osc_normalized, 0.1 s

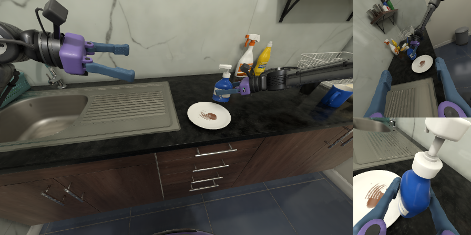R 623 -313 105, 61 66 -44, 74 -68 0, 50. L 478 54 295, 22 -94 -28, -95 -15 -26, 100. Camera 124 -14 402, 75 -13 -65, -17 -99 0

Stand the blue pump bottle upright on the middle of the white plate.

[-0.059, 0.077, 0.000, 0.012, -0.001, 0.034, 0.22, 0.065, -0.101, -0.087, 0.024, 0.043, -0.034, -1.00]
